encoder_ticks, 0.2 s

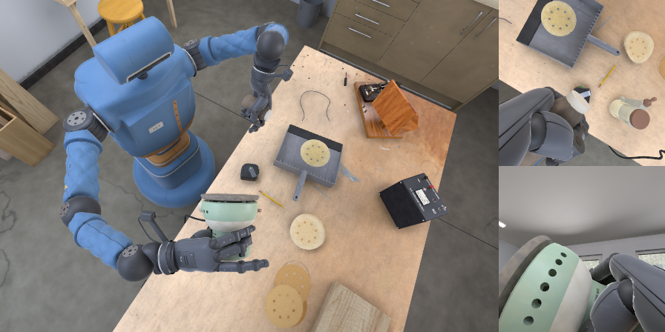R joints 113 34 -61 54 138 -37 -19, 752 -169 373, 31 88 -36, 61 10 79, 70, tips 11 -18 119, 26 75 128, 6 61 124, -21 133 108. L joints 134 33 -75 83 119 -95 146, 546 78 288, 6 -89 -46, -21 -46 86, 0, tips 29 -69 93, 26 -69 122, 6 -30 76, -12 -32 88. Torso joints 200. Camera 795 -246 919, -22 34 -91, 73 68 7
3335,2435,1349,2664,3621,1627,1829,70,11,-18,119,26,75,128,6,61,124,-21,133,108,3575,2425,1193,2991,3399,967,3714,0,29,-69,93,26,-69,122,6,-30,76,-12,-32,88,200

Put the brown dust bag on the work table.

3298,2428,1445,2604,3612,1503,1683,55,13,-12,122,25,69,128,6,50,119,-20,133,108,3579,2470,1155,3033,3386,903,3729,0,31,-80,80,24,-52,118,6,-28,71,-12,-31,86,203
